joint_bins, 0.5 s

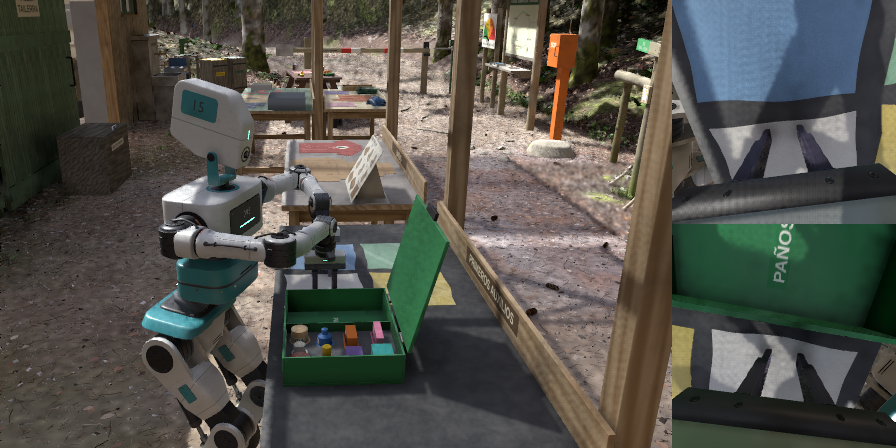R joints 91 2 -95 92 -88 81 -24, 372 85 16, -3 8 -100, -92 -39 0, 45. L joints 71 83 -76 141 -94 81 -9, 293 276 15, 4 -11 -99, 92 39 0, 47. Torso joints 273. Base. Camera 979 -1626 903, -30 90 -33, 95 32 1

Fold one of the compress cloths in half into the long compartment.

127 128 127 127 127 127 128 90 126 128 127 128 126 125 128 92 128 128 128 128
